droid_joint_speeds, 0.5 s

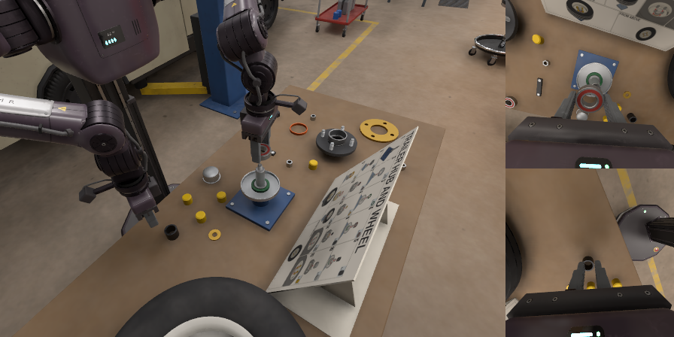R joints 101 58 -124 115 -64 -6 78, 399 -265 96, 0 1 -100, -92 40 0, 19. L joints 104 0 -117 65 -71 24 -15, 558 -5 193, -1 1 -100, 17 -98 -1, 51. Torso joints 783. Base. Camera 846 -454 664, -41 58 -71, 84 55 -4

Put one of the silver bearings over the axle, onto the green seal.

[0.00, 0.00, 0.00, 0.00, 0.00, 0.00, 0.00, 0.83, -0.08, -0.11, -0.03, -0.14, 0.03, -0.01, -0.01, 0.65, 0.000, 0.000, 0.000, 0.000]
